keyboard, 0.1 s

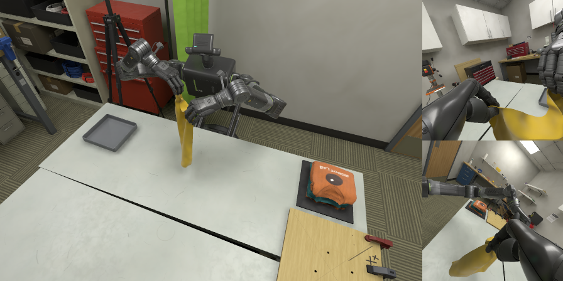R -140 646 912, 26 96 -12, 84 -28 -46, 0, tips 10 60 116, 20 40 122, 4 72 125, -13 72 122, -28 74 109. L -76 651 746, -57 81 12, 72 44 53, 0, tips 15 -40 125, 22 -50 126, 7 -48 126, -13 -47 121, -28 -49 109. Base. Camera 1026, 2 73 68, 100 -2 0

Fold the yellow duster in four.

R> d7 f1 w2 L> d3 f2 s1 k1 l1
